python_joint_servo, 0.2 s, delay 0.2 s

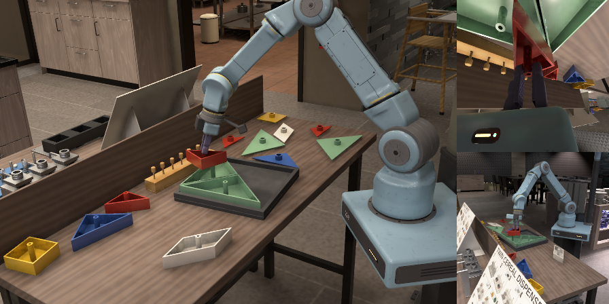R joints 51 36 25 104 -19 35 -37, 537 -271 936, 28 2 -96, -8 100 0, 12. Torso joints 506. Base. Camera 615 1082 1530, -10 -91 -41, -99 13 -4
arm.servo_j([0.890, 0.629, 0.443, 1.810, -0.336, 0.605, -0.645])
arm.gripper.move(0.012)
torso.move(0.506)
base.move(0.000, 0.000, 0.000)

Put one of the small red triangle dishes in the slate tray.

arm.servo_j([1.080, 0.604, 0.408, 1.866, -0.273, 0.557, -0.671])
arm.gripper.move(0.000)
